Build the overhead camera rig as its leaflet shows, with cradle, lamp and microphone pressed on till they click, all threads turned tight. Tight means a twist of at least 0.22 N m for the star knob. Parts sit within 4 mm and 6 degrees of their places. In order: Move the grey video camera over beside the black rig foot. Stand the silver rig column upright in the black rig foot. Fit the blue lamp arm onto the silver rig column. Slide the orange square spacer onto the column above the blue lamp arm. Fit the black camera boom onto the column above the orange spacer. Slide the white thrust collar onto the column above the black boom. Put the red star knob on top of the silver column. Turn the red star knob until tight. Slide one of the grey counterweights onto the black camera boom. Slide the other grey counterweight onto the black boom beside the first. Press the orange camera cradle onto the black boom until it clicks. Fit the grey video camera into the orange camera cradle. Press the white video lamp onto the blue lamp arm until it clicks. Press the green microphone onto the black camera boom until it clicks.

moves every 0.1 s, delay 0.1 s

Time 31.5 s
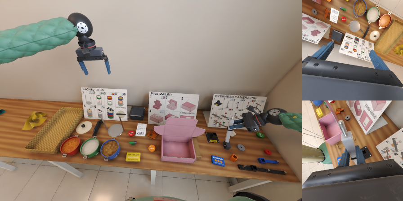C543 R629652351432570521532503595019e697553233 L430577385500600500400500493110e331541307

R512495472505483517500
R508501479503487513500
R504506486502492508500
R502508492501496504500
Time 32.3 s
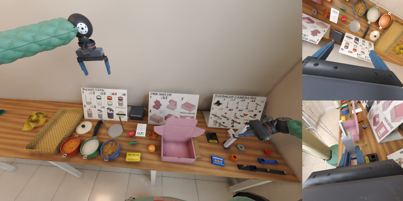C544 R635654339413550506507500600019e697554232 L429577385500600500400500493110e331541307

hold
hold
hold
hold
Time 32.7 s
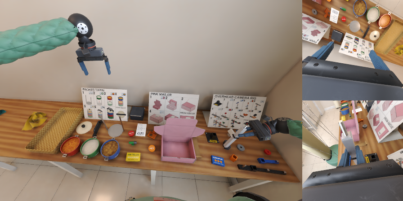C543 R635655339414550506507500600019e697554232 L429577385500600500400500493110e331541308

hold
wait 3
R498498503
R497498507
R494498516
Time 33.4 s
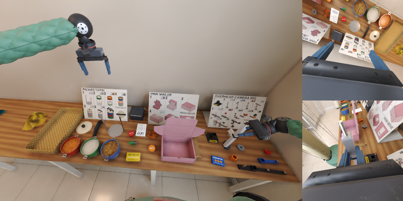C543 R635655340414550506507500600019e697554233 L429577385500600500400500493110e331541308

R492498524
R490498530
R489498533
R489498533501500500500
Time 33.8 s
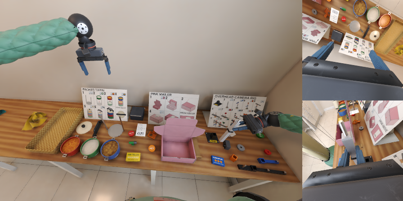C543 R631655352413550506507500600019e697556242 L429577385500600500400500493110e331541308

R490498529
R492499521
R495501512
R497503505
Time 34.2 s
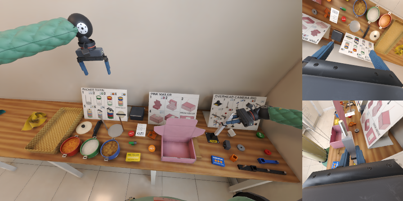C544 R628655363413550506507500600019e696558254 L429577385500600500400500493110e331541307

R499503500
R499503499
R499503499
R499504499
